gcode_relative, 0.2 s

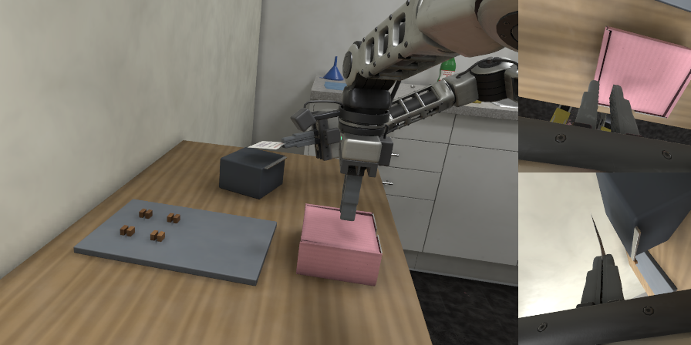R 664 -172 119, 72 67 -18, -26 1 -97, 0. L 455 103 119, 0 0 -100, 28 -96 0, 15. Base. Camera 348 676 374, 38 -86 -35, -90 -43 7

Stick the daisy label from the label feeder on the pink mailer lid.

T1 G91 G1 X-22.1 Y19.1 Z-1.5 A0.0 B0.1 C2.4 S0.0
